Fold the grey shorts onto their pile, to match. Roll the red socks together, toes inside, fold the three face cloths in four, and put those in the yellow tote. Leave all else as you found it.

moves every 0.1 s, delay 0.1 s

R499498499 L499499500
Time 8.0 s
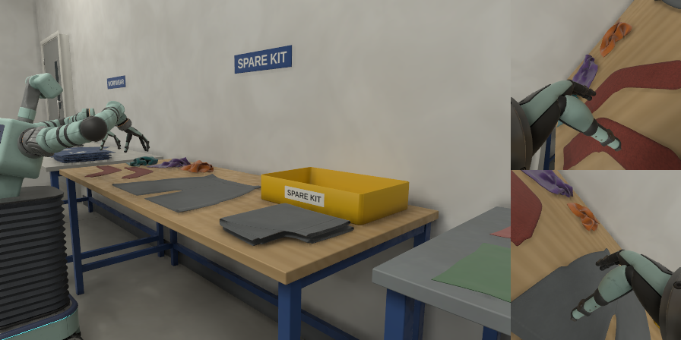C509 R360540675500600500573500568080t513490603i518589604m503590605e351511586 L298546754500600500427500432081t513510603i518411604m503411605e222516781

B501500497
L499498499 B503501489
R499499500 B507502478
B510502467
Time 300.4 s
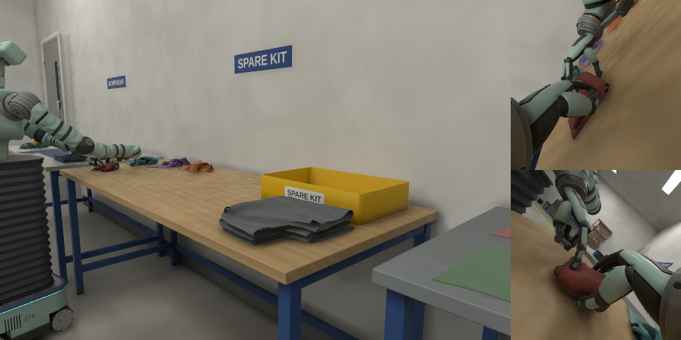C509 R287575781454585525426447541055t513505605i518573605m503574605e286537704 L269578766514598513428519433000t528435579i524408601m505467553e185531788

R496502501495500490500t500512499i500492500 Li500500501
R495502501494500490500t500509499i500493500m500494500
R496501501495500490500i500494500m500494500
R497501501496500492500t500502500
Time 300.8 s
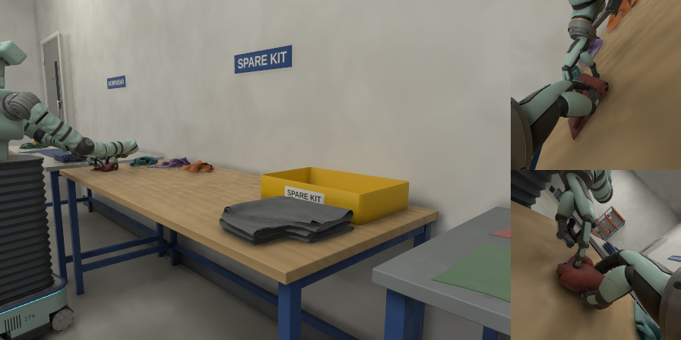C509 R286577781468593518419463545038t513517604i518566605m503569605e286538702 L269578765514598513428519433000t528435579i524408602m505467553e185531788

R497500500497500494500m500496500
R498499500498500497500
hold
Rt500501500m500498500
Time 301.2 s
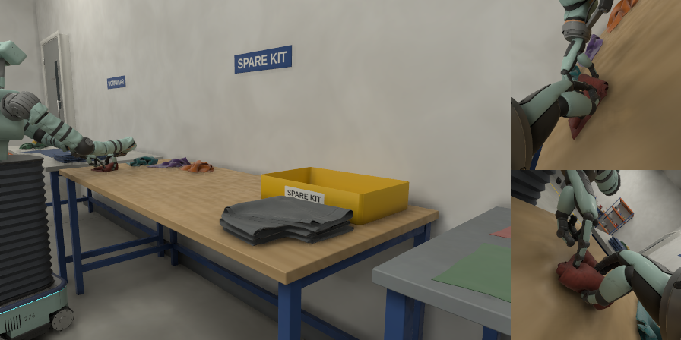C509 R286577781474596514416471546035t513517604i518564605m503565605e286538702 L269578765514598513428519433000t528435579i524408602m505467553e185531788

Rt501500500
Li500500499
hold
hold
Ri500499500
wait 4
Li501500501
hold
hold
Li500501500
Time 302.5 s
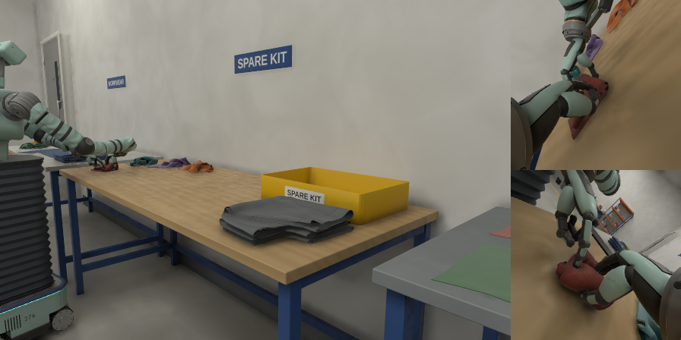C509 R286577781474596514416471546035t513516604i518564606m503564605e286538702 L269578765514598513428519433000t528435579i525407602m505467553e185531788

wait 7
Li499500500
hold
hold
hold
hold
hold
Rt500502500i500498500 L499497499
R498499499500500499500t500506499i500495499m501497499 L498495499i501500500
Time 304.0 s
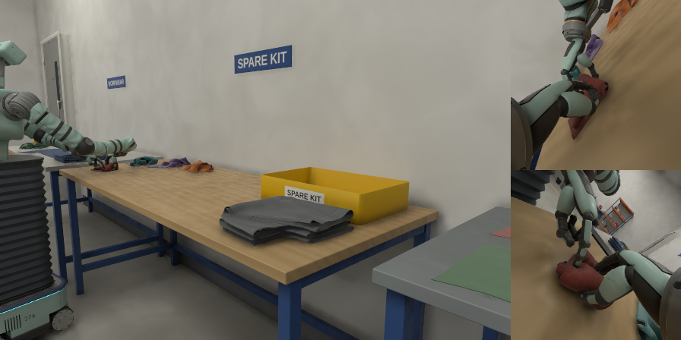C509 R286577781474596514416471546035t513516604i518564606m503564605e286538702 L269578765514598513428519433000t528435579i524408602m505467553e185531788

R497499500499500498500t500511498i500492498m501495499 L497493498e502496502
R497499500t501512498i500491498 L497492497
R497498500499500498500m500495499 L497491495
R497498500498500497500t500507498i500494499 L496492494
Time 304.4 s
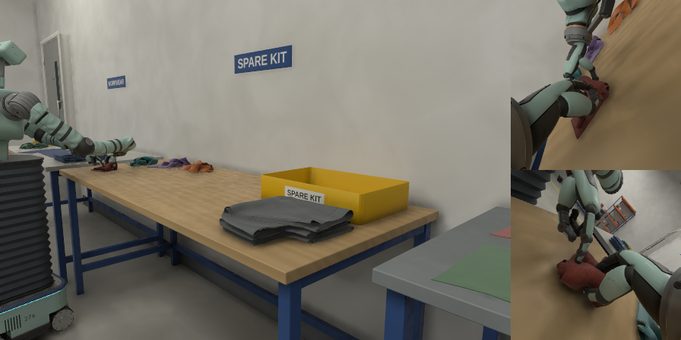C509 R285577781476596513416473547024t514524603i518559604m504561605e286538702 L269575764514598513428519433000t528435579i524408602m505467553e186530788

R496497501496500493500t500506499i500493500m500496500 L494492492
R496496501494500489500i500494499 L493492490
R496496501493500487500t500506499i500493499m500496500 L493492489
R497496501493500487500t500507498i500493498m500495499 L494493488
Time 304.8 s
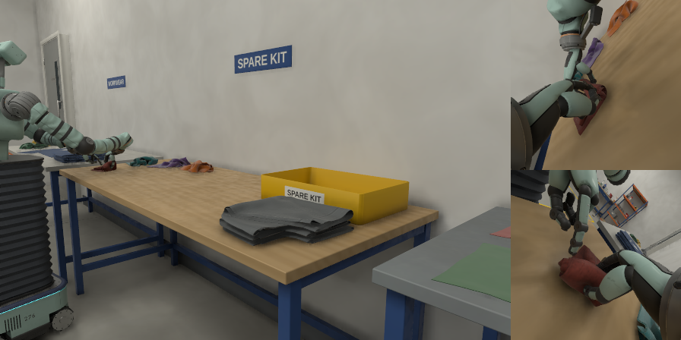C509 R285576782486599508414484548020t514526603i518558605m504559605e287537702 L267573761514598513428519433000t528435579i525408602m505467553e185532787

R497496501493500487500 L496495490
R497496500493500487500t500508498i500493499 L497496493
R497496500492500487500 L498496495
R497496500492500487500 L499497495
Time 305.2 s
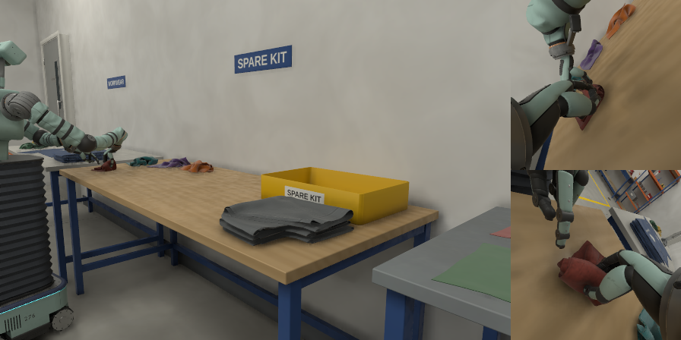C509 R284575782509600496413510549018t514526603i518556605m504557605e288535704 L265571757514598513428519433000t528435579i525408602m505467553e185534785

R497496499492500486500t500508498i499493498m500497499 L499497496e503498500
R497495499493500486500t500509498m500496499 L498497496
R497496499493500487500 L499497496
R497496500492500487500 L499497496
